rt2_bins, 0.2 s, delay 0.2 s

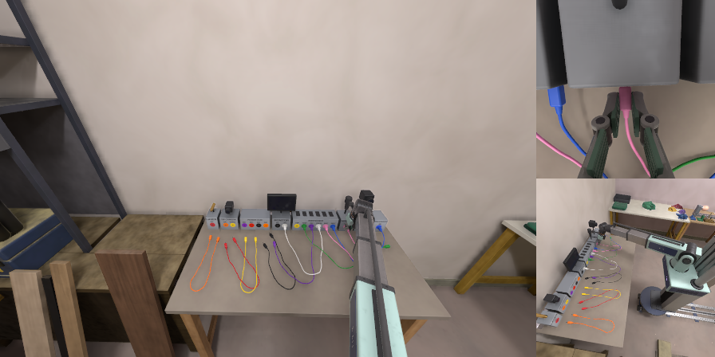R 841 -280 893, 31 0 -95, 0 -100 0, 13. Base. Camera 45 172 1691, 86 2 -50, 2 -100 0

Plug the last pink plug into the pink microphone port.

0 134 128 128 128 126 128 255 128 128 128
